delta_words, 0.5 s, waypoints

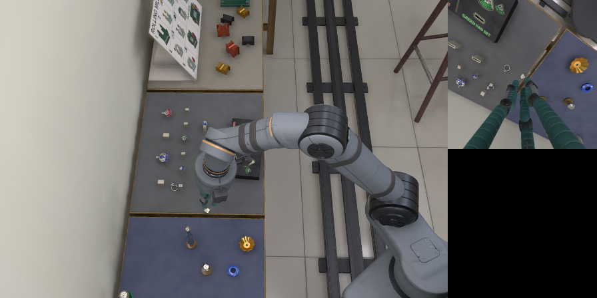R -77 1278 663, -13 99 6, 94 15 -30, 16. Base. Camera 1345, -2 84 54, 100 3 0

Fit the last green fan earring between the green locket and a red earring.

R left 8 down 55 away 3 tipnear 3 tipright 7 B500500500
